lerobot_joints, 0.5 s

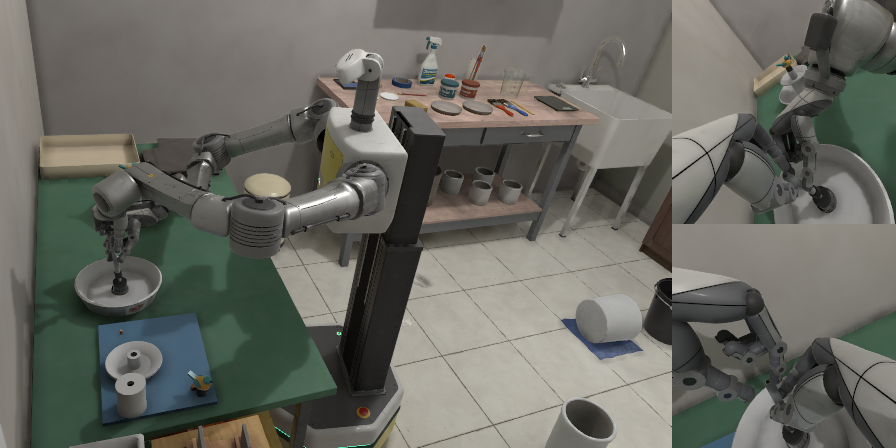R joints 64 22 -72 97 14 -61 140, 694 163 116, 22 77 -60, 93 -35 -10, 2, tips 16 36 135, 17 61 137, 7 47 80, -11 43 71. L joints 85 62 -79 97 113 -49 -26, 689 174 164, 1 0 -100, -33 94 0, 9, tips 16 -33 134, 17 -68 135, 7 -47 80, -11 -43 71. Torso joints 656. Base. Camera 522 1380 1008, -26 -81 -53, -97 21 15
{"right_j1.pos": 63.6, "right_j2.pos": 22.2, "right_j3.pos": -72.2, "right_j4.pos": 97.2, "right_j5.pos": 13.9, "right_j6.pos": -61.5, "right_j7.pos": 140.1, "right_grip.pos": 2, "right_thumb_x.pos": 16.1, "right_thumb_y.pos": 36.1, "right_thumb_z.pos": 135.1, "right_index_x.pos": 17.5, "right_index_y.pos": 61.2, "right_index_z.pos": 136.7, "right_middle_x.pos": 6.8, "right_middle_y.pos": 46.8, "right_middle_z.pos": 80.1, "right_ring_x.pos": -11.0, "right_ring_y.pos": 43.2, "right_ring_z.pos": 71.3, "left_j1.pos": 84.9, "left_j2.pos": 62.1, "left_j3.pos": -79.3, "left_j4.pos": 96.6, "left_j5.pos": 112.7, "left_j6.pos": -49.3, "left_j7.pos": -25.7, "left_grip.pos": 8, "left_thumb_x.pos": 15.6, "left_thumb_y.pos": -32.9, "left_thumb_z.pos": 134.3, "left_index_x.pos": 16.5, "left_index_y.pos": -68.1, "left_index_z.pos": 135.3, "left_middle_x.pos": 6.9, "left_middle_y.pos": -47.1, "left_middle_z.pos": 80.0, "left_ring_x.pos": -10.7, "left_ring_y.pos": -43.3, "left_ring_z.pos": 71.0, "t1.pos": 656.2, "forward.pos": 0.0, "left.pos": 0.0, "turn_left.pos": 0.0}

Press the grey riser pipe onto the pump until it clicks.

{"right_j1.pos": 63.6, "right_j2.pos": 22.2, "right_j3.pos": -72.2, "right_j4.pos": 97.1, "right_j5.pos": 13.9, "right_j6.pos": -61.5, "right_j7.pos": 140.1, "right_grip.pos": 0, "right_thumb_x.pos": 17.0, "right_thumb_y.pos": 48.4, "right_thumb_z.pos": 130.8, "right_index_x.pos": 19.3, "right_index_y.pos": 48.6, "right_index_z.pos": 131.8, "right_middle_x.pos": 6.8, "right_middle_y.pos": 46.9, "right_middle_z.pos": 75.2, "right_ring_x.pos": -11.0, "right_ring_y.pos": 43.3, "right_ring_z.pos": 66.9, "left_j1.pos": 84.9, "left_j2.pos": 62.1, "left_j3.pos": -79.3, "left_j4.pos": 96.6, "left_j5.pos": 112.7, "left_j6.pos": -49.3, "left_j7.pos": -25.7, "left_grip.pos": 8, "left_thumb_x.pos": 15.3, "left_thumb_y.pos": -32.6, "left_thumb_z.pos": 134.3, "left_index_x.pos": 16.4, "left_index_y.pos": -68.3, "left_index_z.pos": 135.4, "left_middle_x.pos": 6.5, "left_middle_y.pos": -47.4, "left_middle_z.pos": 80.0, "left_ring_x.pos": -10.6, "left_ring_y.pos": -43.2, "left_ring_z.pos": 71.0, "t1.pos": 656.2, "forward.pos": 0.1, "left.pos": -0.1, "turn_left.pos": 0.0}
